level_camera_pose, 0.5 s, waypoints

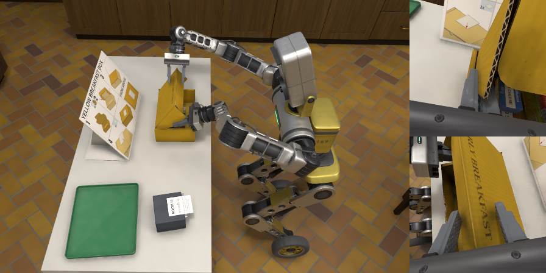R -110 1090 1226, -4 74 -67, -100 -7 -1, 50. L -106 1175 1049, -91 41 -1, -1 0 100, 2. Base. Camera 1287, 1 77 64, 100 -2 0
R473772556496574433400493499050 L474794512409541499499500600002 B500500500

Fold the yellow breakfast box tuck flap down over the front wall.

R472773557495574433400493500049 L475794512409541501501501600030
